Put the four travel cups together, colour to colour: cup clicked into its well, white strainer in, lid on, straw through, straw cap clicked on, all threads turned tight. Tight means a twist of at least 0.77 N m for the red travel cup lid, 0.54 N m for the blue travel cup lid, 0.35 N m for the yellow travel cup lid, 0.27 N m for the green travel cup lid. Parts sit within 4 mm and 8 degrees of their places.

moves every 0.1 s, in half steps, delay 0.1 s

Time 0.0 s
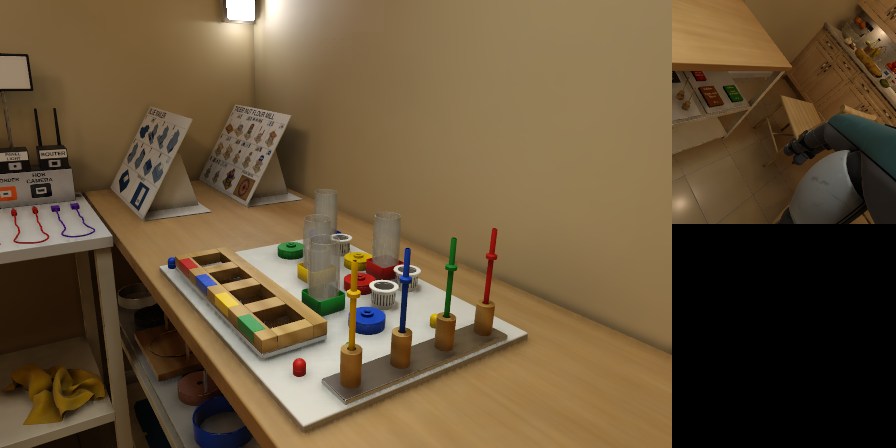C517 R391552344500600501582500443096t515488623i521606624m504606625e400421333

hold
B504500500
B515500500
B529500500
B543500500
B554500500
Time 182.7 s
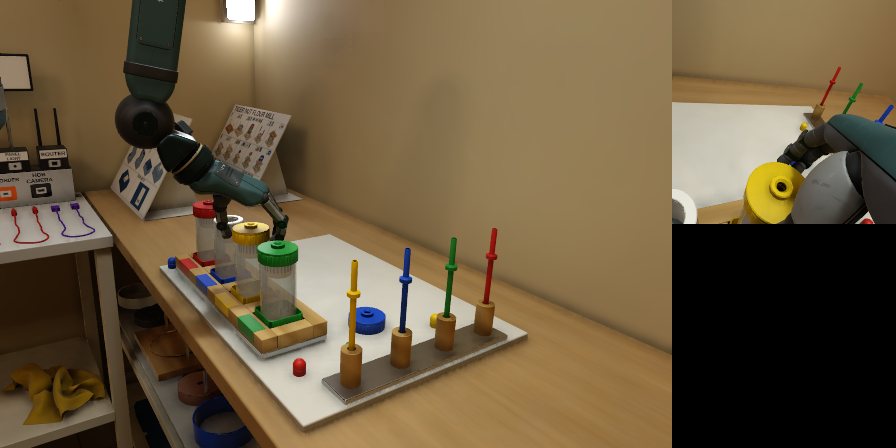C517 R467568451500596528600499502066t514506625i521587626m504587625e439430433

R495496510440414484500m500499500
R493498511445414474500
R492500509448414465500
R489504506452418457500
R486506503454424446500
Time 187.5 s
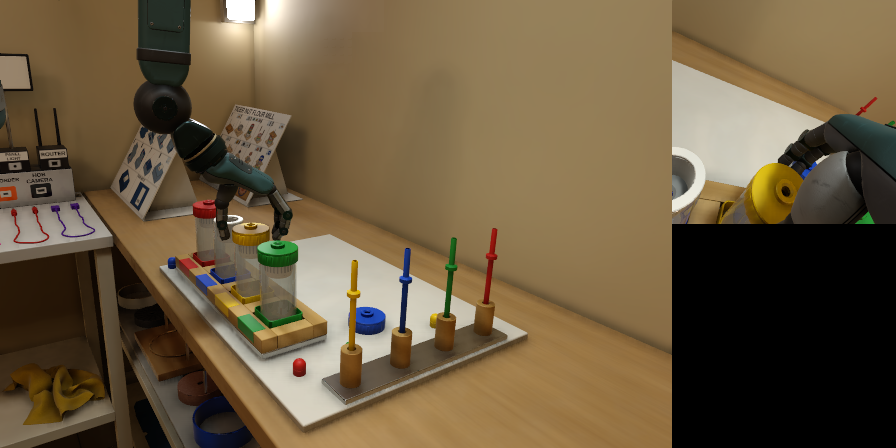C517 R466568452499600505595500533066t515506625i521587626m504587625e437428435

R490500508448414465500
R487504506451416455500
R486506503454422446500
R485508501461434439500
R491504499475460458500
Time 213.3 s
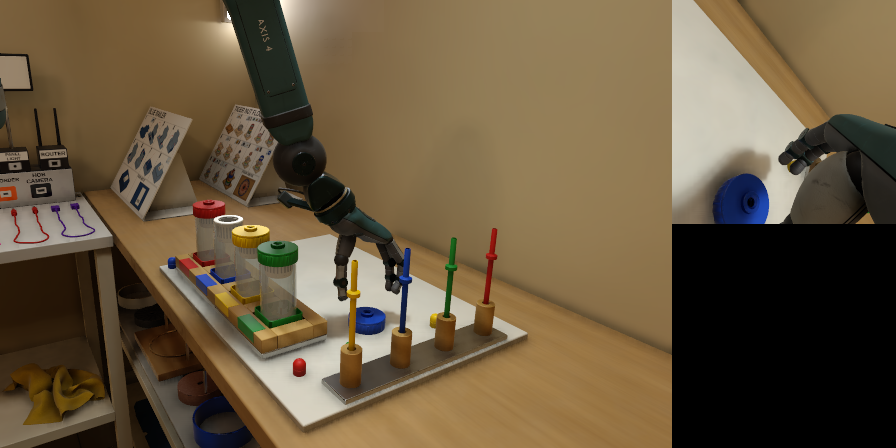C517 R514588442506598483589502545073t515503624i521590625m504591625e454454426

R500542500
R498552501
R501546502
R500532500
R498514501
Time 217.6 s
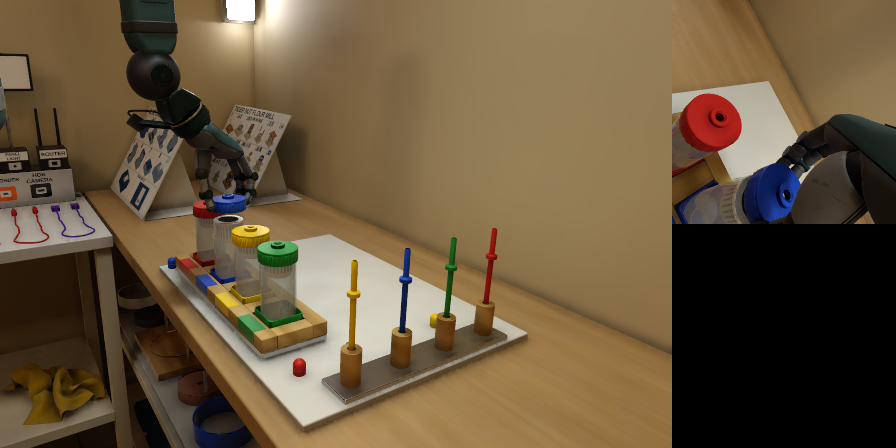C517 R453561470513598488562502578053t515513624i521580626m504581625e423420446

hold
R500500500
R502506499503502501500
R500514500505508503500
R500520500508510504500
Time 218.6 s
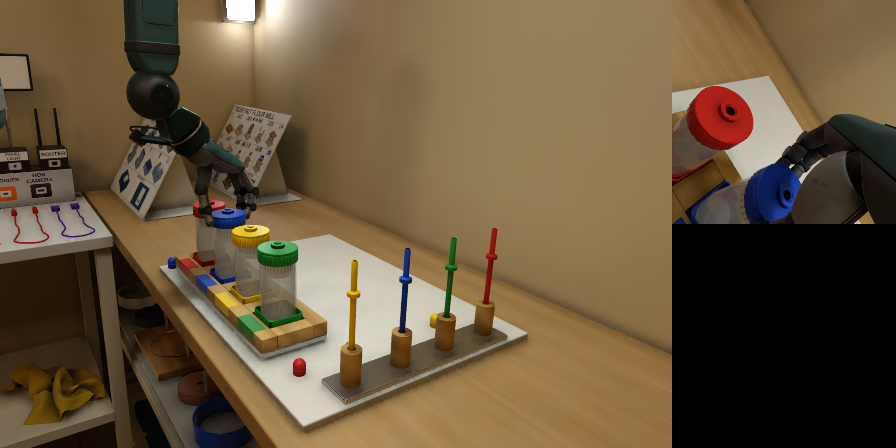C517 R452568471510599491567500575053t515513624i521580625m504581625e427427449

R499504498
hold
hold
R500504500503504501500t502515498i500492499m501494499
R502504499508514506500t503519498i500489499m501493499
R505502496525544519500
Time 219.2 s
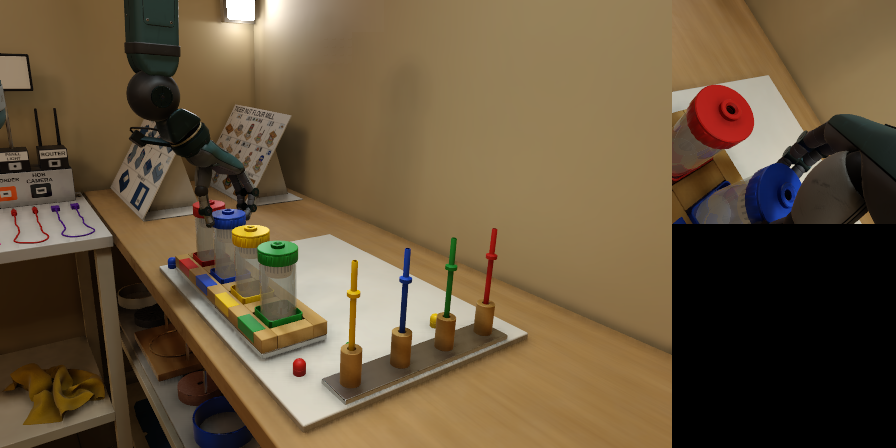C517 R452568471509599492568500573052t515513624i521580625m504581625e428427449

R508502493544576530500t503520498i499489499m500492499
R507504489559590531500t503520497
R504506486567590524500
R500508487577584514500
R497510484580572505500
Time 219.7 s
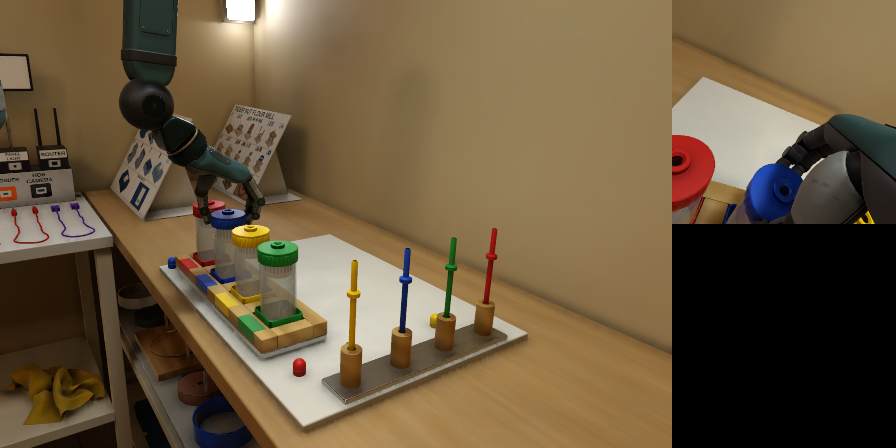C517 R453568470496593536599499514052t515514624i521579626m504580625e435435448

R496506489555544500500
hold
R497502499506504500500
hold
R501502502
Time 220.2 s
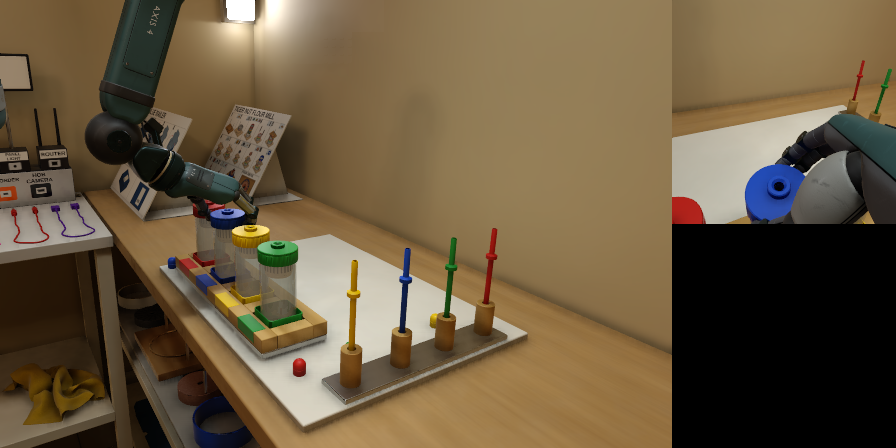C517 R453568469508577563599500488052t516514624i521579626m504581625e440444450

Rt501515499i499491499m500494500
Rt500505500i500497500m500498500
R501502502500500500500t500499500i500501500m500501500
R501502502498498501500t500497500i500503500m500503500
R499502503490492501500t500496500i500505500m500505500
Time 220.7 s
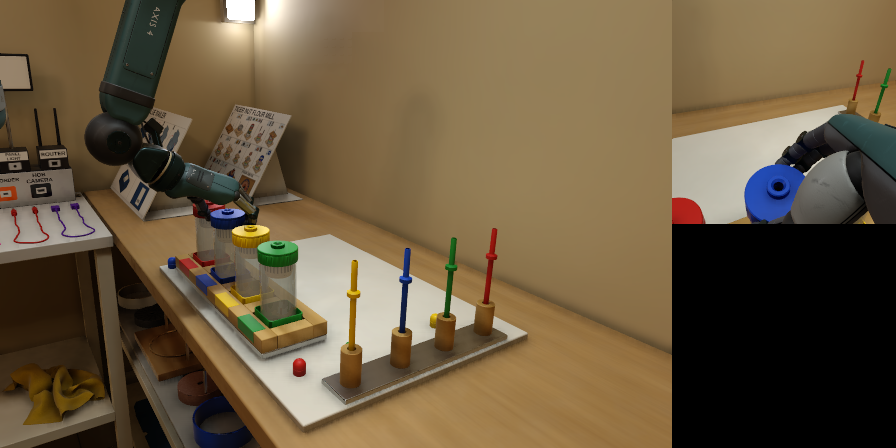C517 R453568469508578562599500488056t516511625i522581626m504582625e439444450

R501498508460470501500t499494500i500507500m500506500
R504494513434442497500t499496500i500504500m500503500
R503490514425422490500t499498500
R499494511428414482500
R495496510436410473500
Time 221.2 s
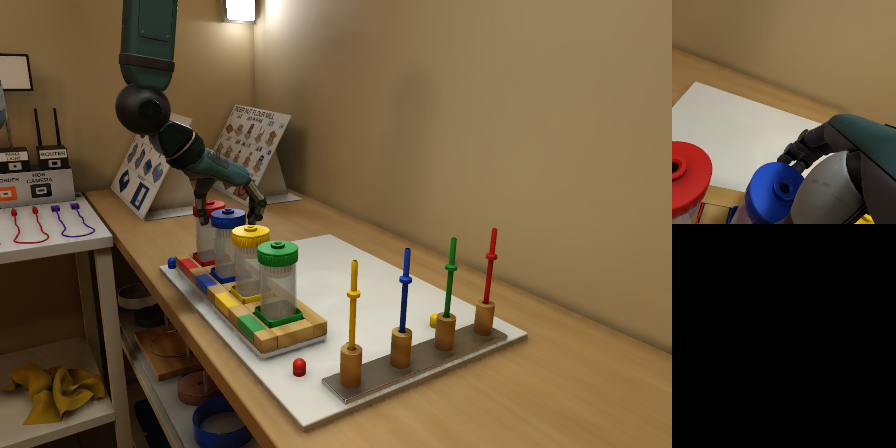C517 R453568470495599516592498539066t515506625i522587626m504587625e431429447

R493498511444408464500t500501500
R489500506451408455500
R486504503458410445500
R485508499464416432500
R487508498472428429500
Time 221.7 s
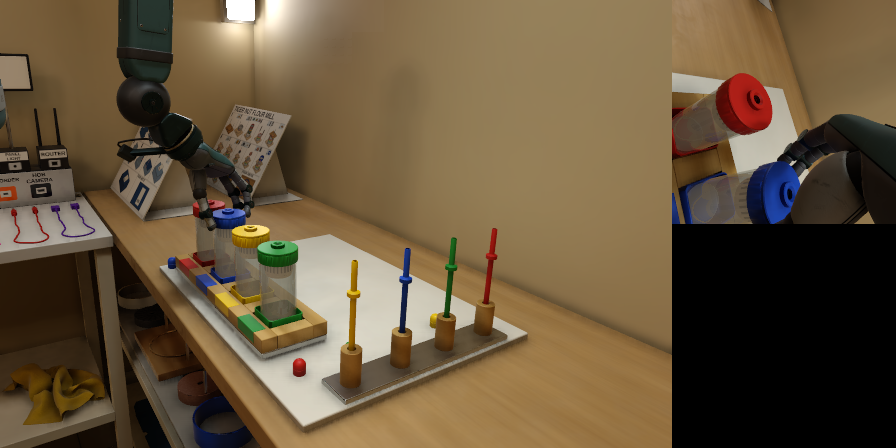C517 R452568470542590486534499594065t515507625i522587626m504587625e428432453

R491504499483456451500
R496502499
hold
R499500498500500500500
R500500500
Rt500504500i500496500m501495500
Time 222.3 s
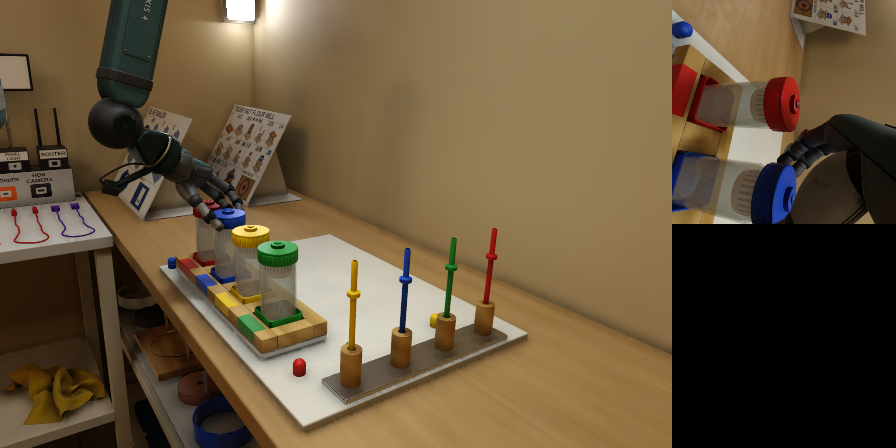C517 R452568470563577491515500599065t515507625i522587626m504587625e430438457

hold
Rt500504500m500495500
R500500500501502502500t500504500i500496500m500495500
Rt500504500i500495500m500495500
Rt500499500m500501500
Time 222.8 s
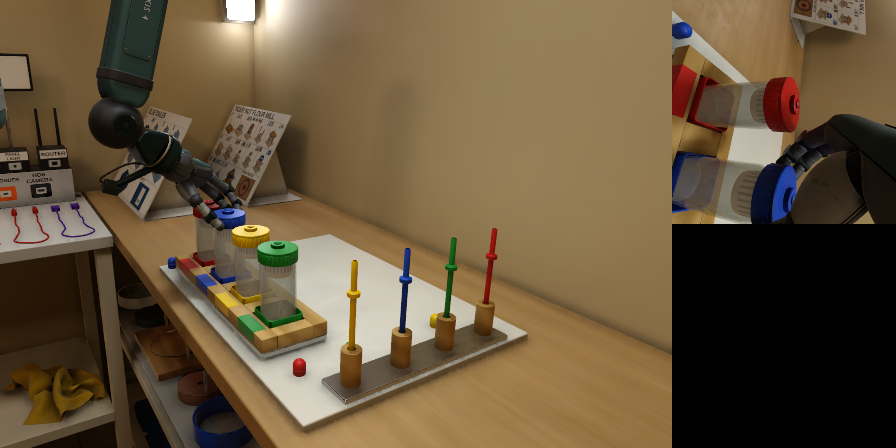C517 R452568470562578490515500599055t515511625i522581626m504580625e430438457

R500500500501502502500t500504500i499499500m500499500
R502500499500504506500t500512499i499495499m500497499
R504498501503512514500t501520498i499490499m500494499
R509496501513534538500i500489499m500494499
R511494502524562559500t502519497i500487498m500492499
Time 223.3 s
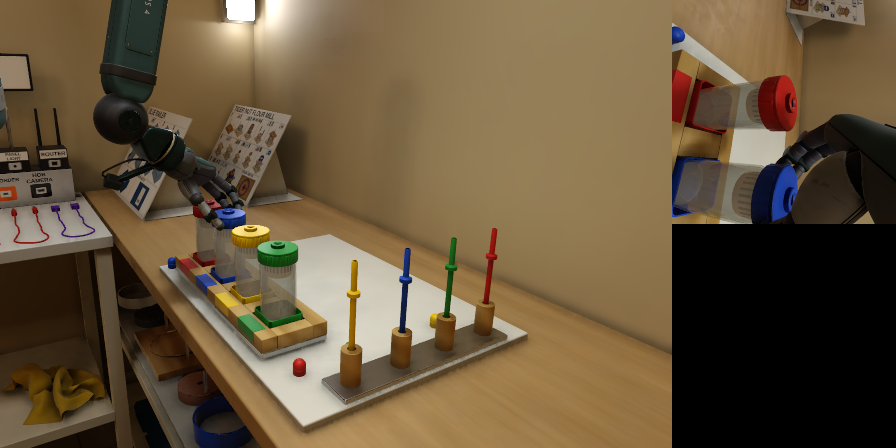C517 R452568470550586487526499596053t514513625i521581626m504580625e429434454

R513494500533578565500t503519497
R512496498539586559500
R511498496546590548500
R508500493551592540500
R505502490559590531500
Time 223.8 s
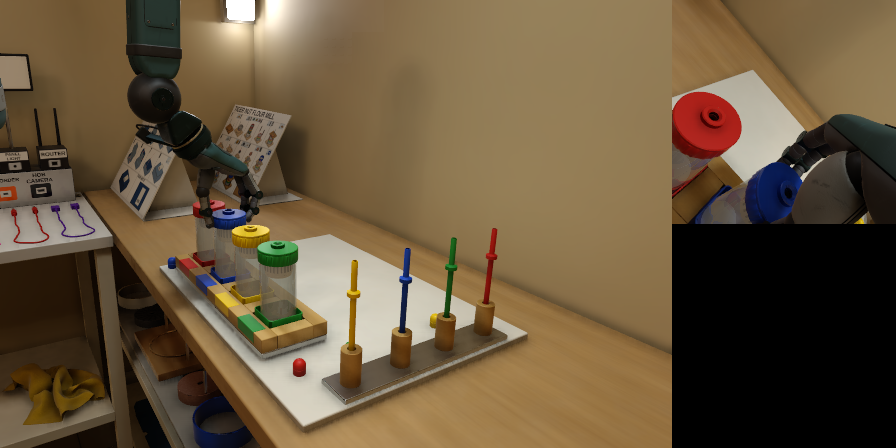C517 R453568470497600507586499551052t514513624i522579625m504580625e429428447

R502504487566588522500
R498508488576582512500
R496508487578570505500
R495506491553542501500
R497502497523516499500
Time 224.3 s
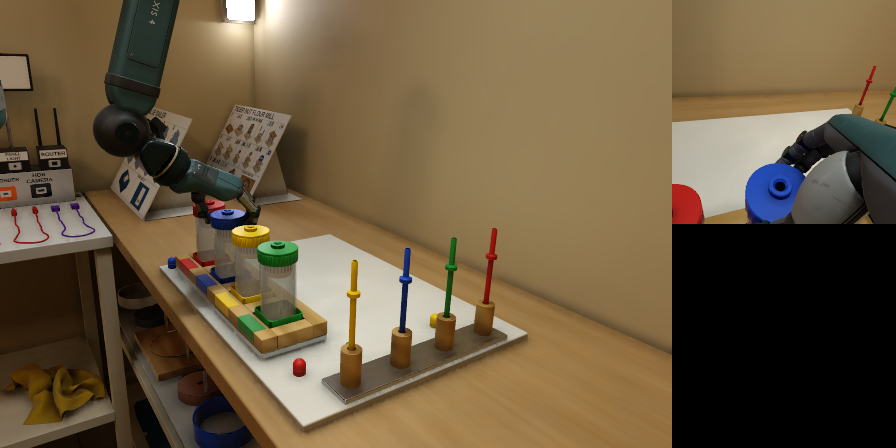C517 R453569469507579561599500489052t514513624i522579625m504580625e439443449

hold
Rt504519497
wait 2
Rt502510499i499495499m500496499
R501500502t499500500i500499500m500499500
R501500502498498501500t500498500i500502500m500502500
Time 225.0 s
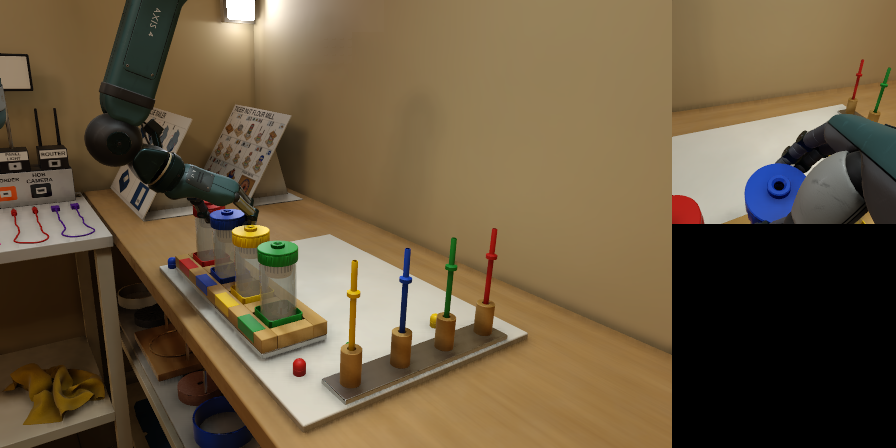C517 R453569469508578563599500488053t514512624i522580625m504580624e440445450

R501500504490494501500t500496500i500504500m500504500
R501496508462470500500t500495500i500507500m500507500
R503494514434442497500t500496500m500505501
R501492515425422490500t501498500
R498494513428414482500i499501500
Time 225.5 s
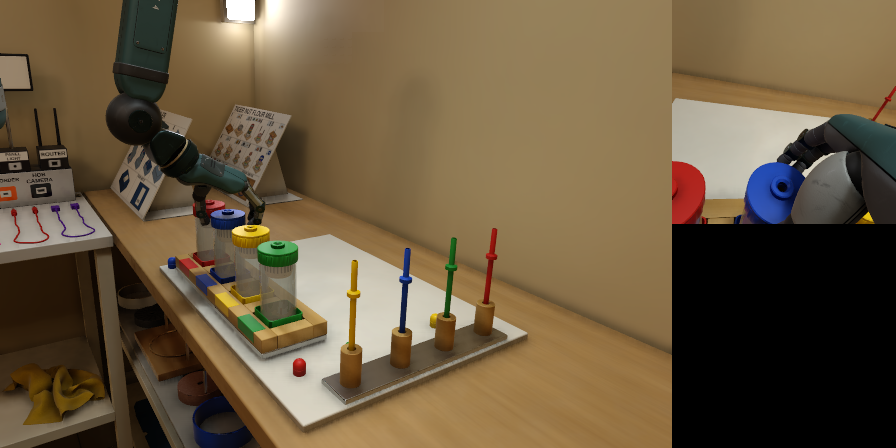C517 R453569470495596528597498524066t515507624i522587625m504587625e433432447

R495496510436410473500
R493498511444408464500
R489500506450408453500
R487502504458410445500
R485506501465416434500
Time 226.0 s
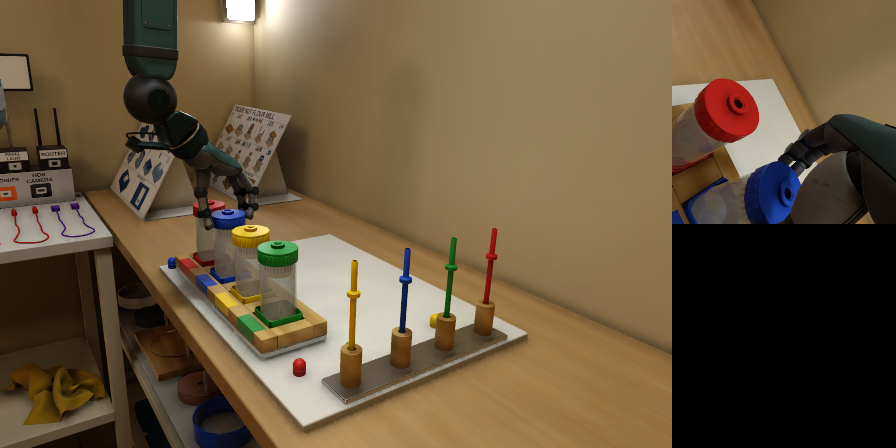C517 R453568470528595486548499588066t515506624i521587625m504587626e428429451

R487508498472428429500
R491504497483456451500
hold
hold
R500500500500500500500
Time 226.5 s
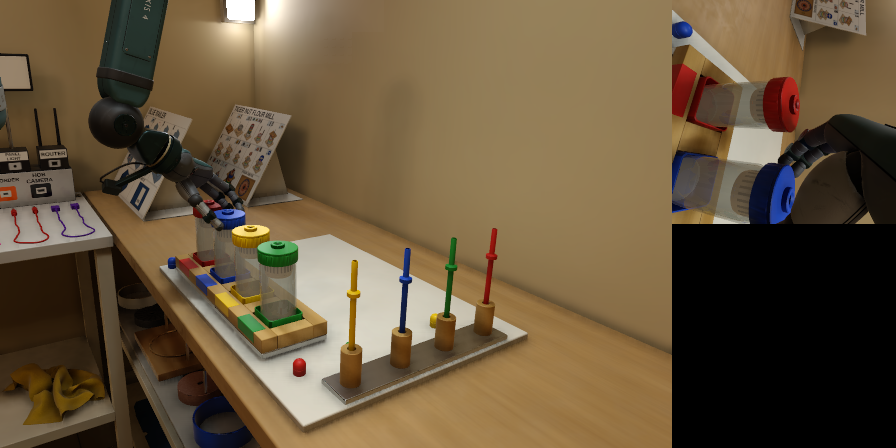C517 R452568470563577491515500599066t515506624i521587625m504587626e430438457

hold
Rt500506500i500495500m501495500
hold
Ri500495500m500495500
R500500500501502502500t500504500i500495500m500495500
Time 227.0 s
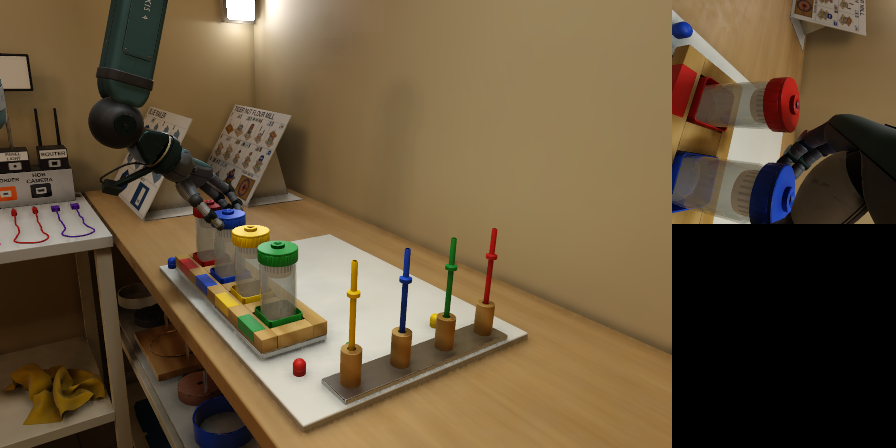C517 R452568470563577491515500599057t515511624i521583625m504583626e430438457

Rt500499500i501500500m500495500
Rt500501500i500499500m500499500
R500500500501502502500t500508500i500496500m500499500
R502500499502504506500t501516499i499491499m500497499
R504498499503512514500t501520497i500488498m500494498
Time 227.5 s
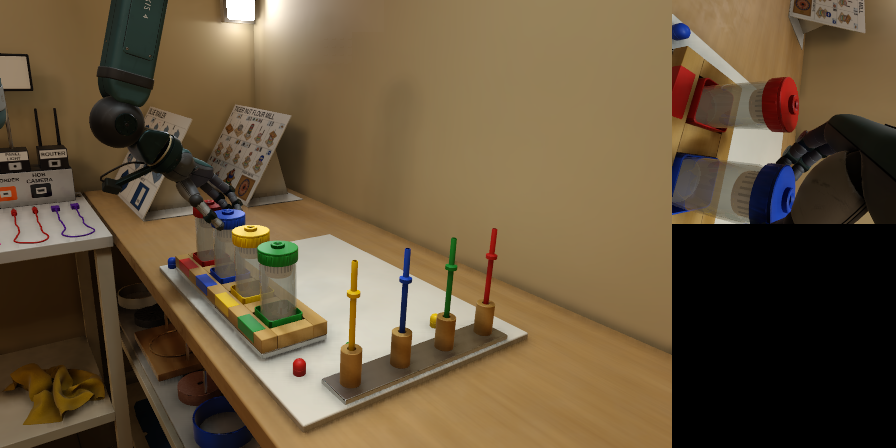C517 R452568470561579490517500599054t515512625i521581625m504581626e430437457

R509496501513534538500
R511496502522560560500t501519497i500487498m500492498
R513494500533578565500t503519497m500492499
R512496498539586559500i499488499m500493500
R509498497546590548500
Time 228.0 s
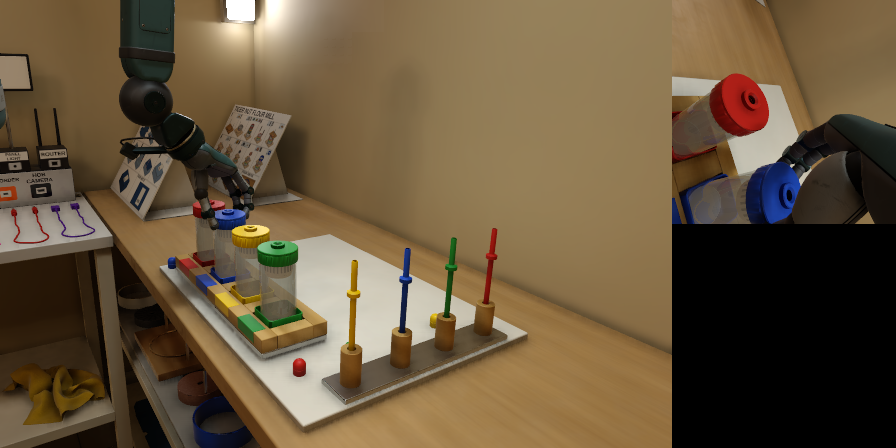C517 R453568470513599490565499576052t513513624i522580625m504580625e428428449

R508498493551592540500
R503500491559590531500
R501504489566588522500
R496506489576582512500
R496508487579570503500
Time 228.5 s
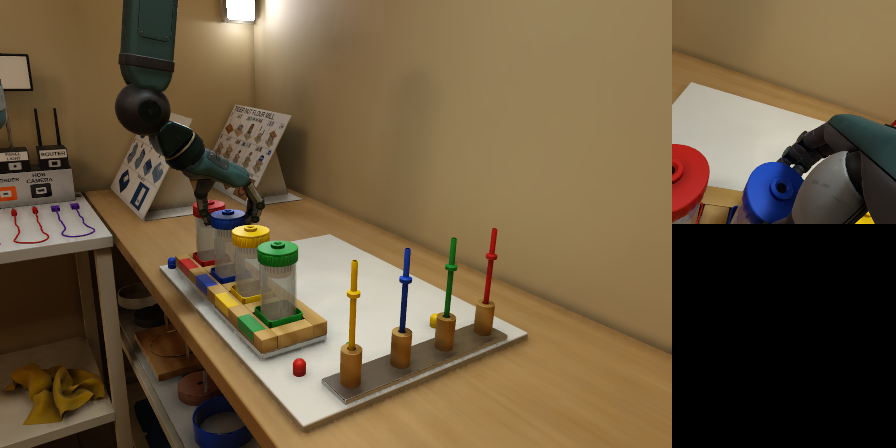C517 R453568470498590543600499507052t513513624i521580626m504580625e435435448

R495506491554544499500t505519498i499487498
hold
hold
hold
Rt502510499i500494499m500497500
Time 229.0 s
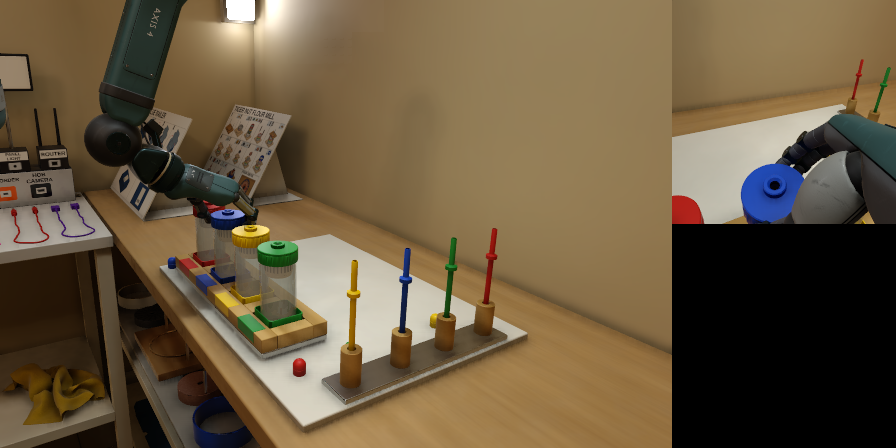C517 R453568469508578563599500488052t514513624i521580626m504580625e440445450

Rt499500500i500499500m500499500
R499500503498498501500t500498500i500502500m500502500
R499500504490492501500t500496500i500504500m500504500
R503498509462470500500t501495500i500506500m500506500
R504494513434442499500m500506501
R501492515425422490500t501498500m501503501
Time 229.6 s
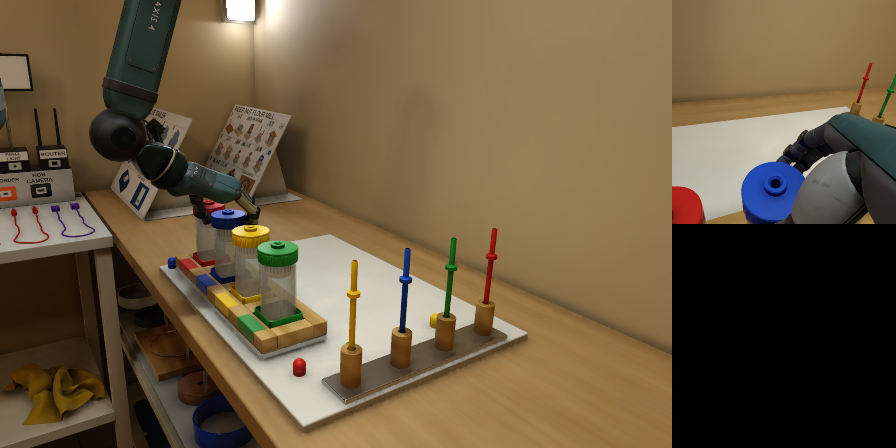C517 R453569470500588548600498502063t514508624i522585626m504585625e435435448

R498492513428414482500
R495496510436410473500m500499500
R493498511444408464500
R489502506450408453500
R487504504458410445500
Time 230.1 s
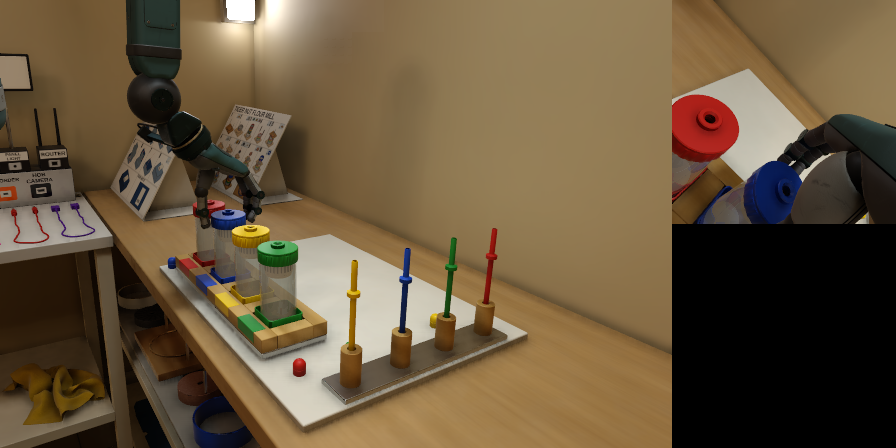C517 R453568470510599492568499573066t515507624i522587626m504587626e428428449

R485506501465416434500
R485508499472428429500
R491506497483456451500
R496502499
R499500498499498496500
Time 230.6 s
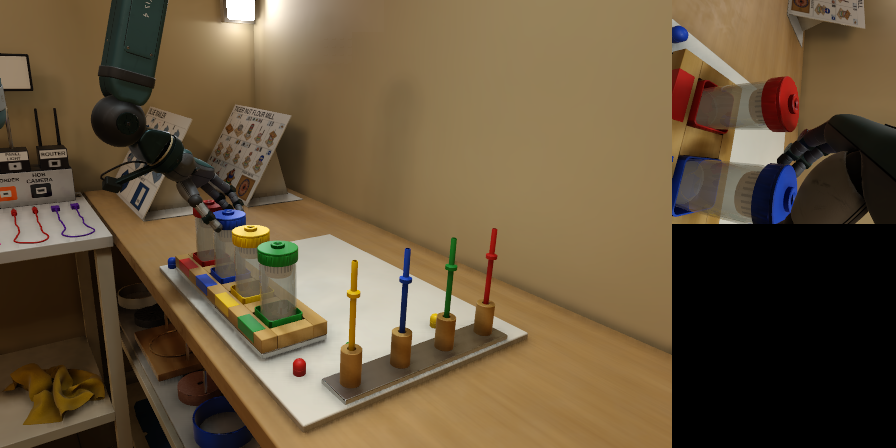C517 R452569470563577490515500599066t515506624i522587626m504587626e430438457

R499500498
R500500500500500500500
Rt500505500i500496500m500495500
hold
Rt500505500i500496500m500495500
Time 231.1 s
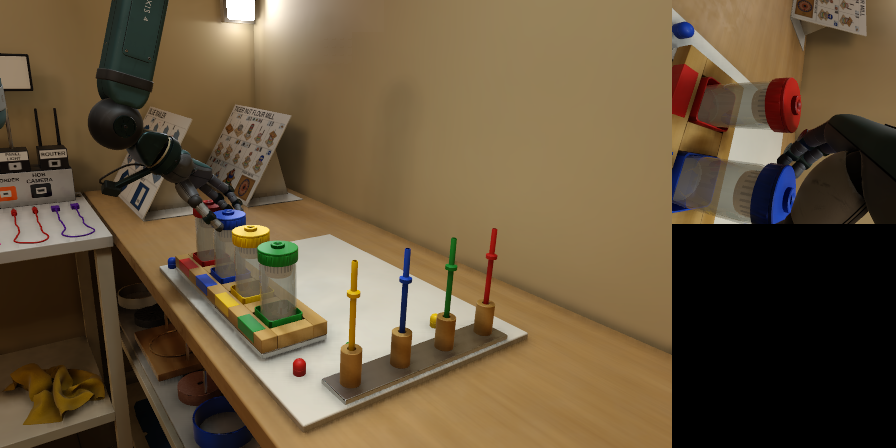C517 R452569470563577491514500599059t515510624i521584626m504583626e430439457

R500500500501502502500t500505500i500496500m500495500
Rt500499500i500495500m500499500
Rt500499500
R502500499501502502500t500503500i500499500m500498499
R502500499500504506500t501512499i499495499m500496499
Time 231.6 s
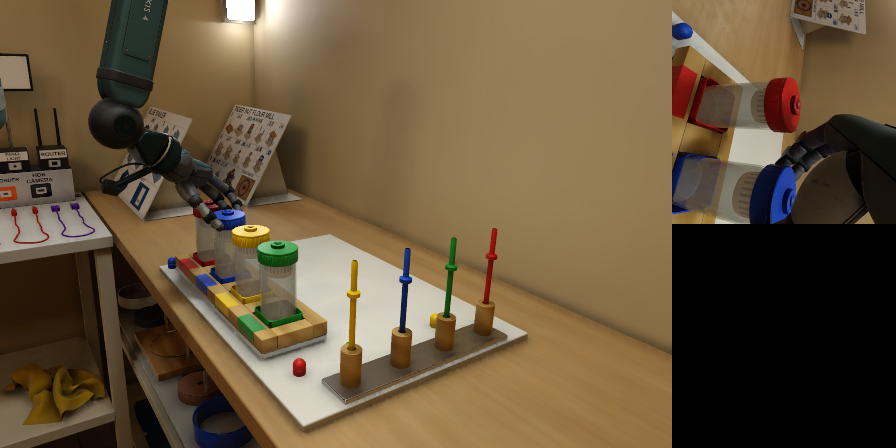C517 R452569470562578490516500599057t515509624i521580626m504581626e430438457

R503498501503510514500t501519498i499491499m500494499
R507496502513534538500t501520498i499489499m501493499
R513494502524562559500t502520498i500488499m501492499
R515494499533580565500i500488498
R512496498539586559500m500492499
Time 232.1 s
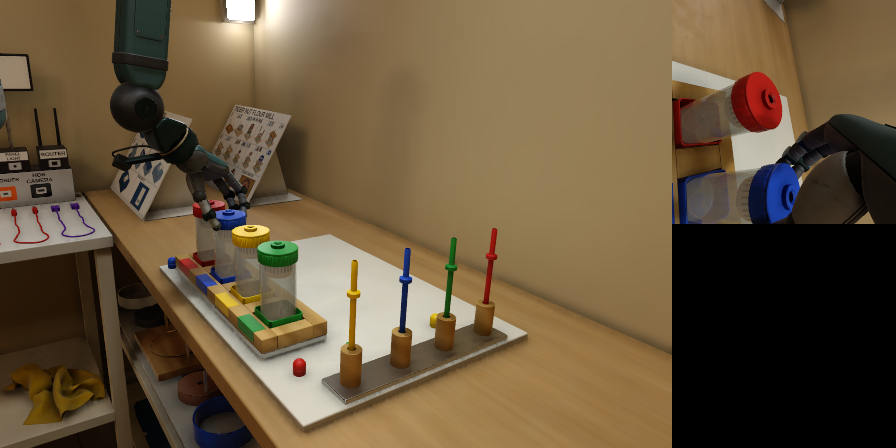C517 R453569470524596487552499585053t513513624i522580626m504580625e428429451

R509498497546590548500
R508498493551592540500
R505500490559590531500t505520497
R502504487566588522500
R496506489576582512500
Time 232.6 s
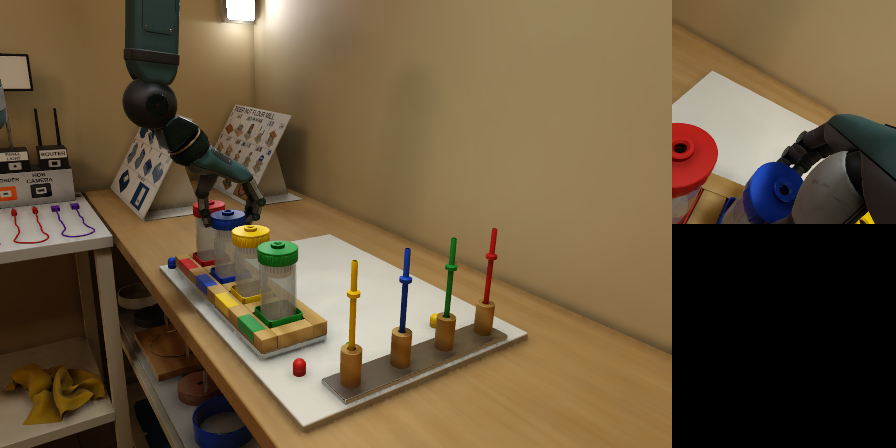C517 R453569470494595530598499521052t514512624i522579625m504579625e433432447

R494508487579570503500
R495506491554542499500
R497502497523516499500
hold
hold
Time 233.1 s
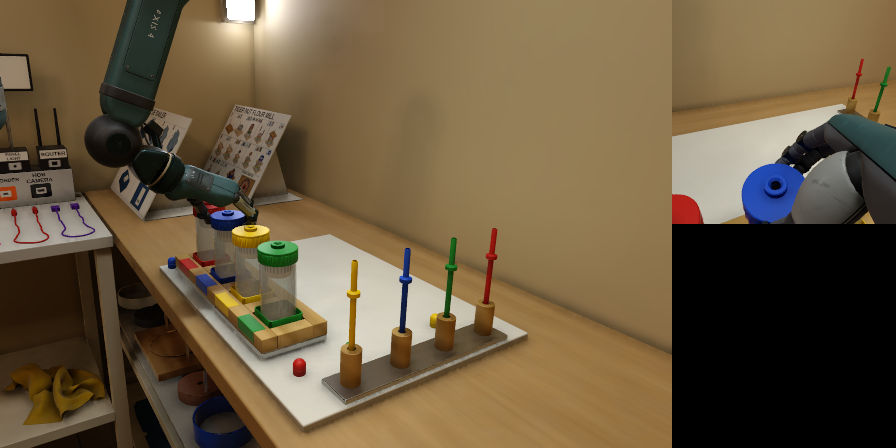C517 R453569469508578563599500487052t514512624i522579625m504580625e440445450

Rt503515499i499491499m500495500
Rt501505500i500497500m500498500
R499500503498498501500t500499500i500501500m500501500
R499500504490492501500t500497500i500503500m500503500
R503496509462470500500t500495500i500505500m500505500
R504494513434442499500t501495500i499506500m500506501
R501492515423424492500t501497500i499504500
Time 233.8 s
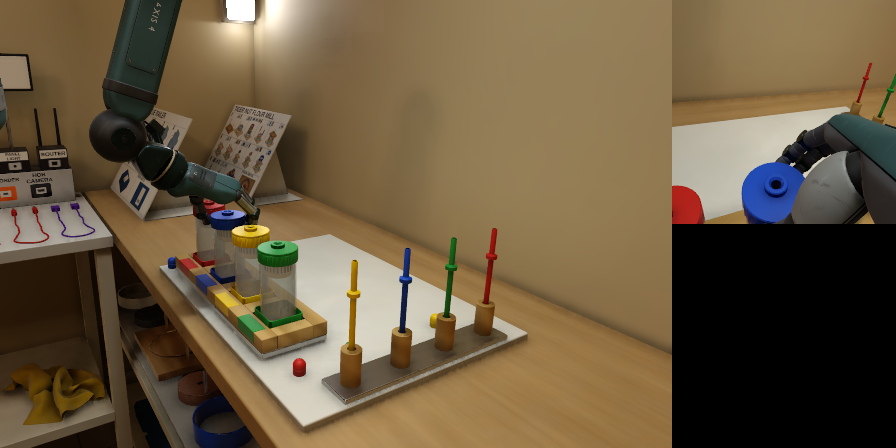C517 R454569470500588548600498502061t514508625i522584626m503584625e435435448

R498494513428414482500t501500500m501502500
R496496512438408472500
R493498511444406464500
R489500506450408453500
R486502503458410445500
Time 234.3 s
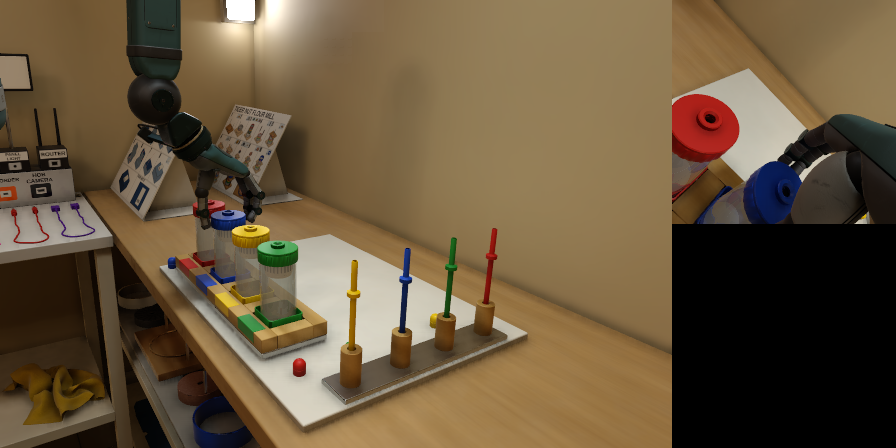C517 R453568470510599491568499574065t515507625i521587626m504587625e428428449

R485506501465416434500
R485508499472428429500
R489506498483456451500
hold
R500500500499498496500
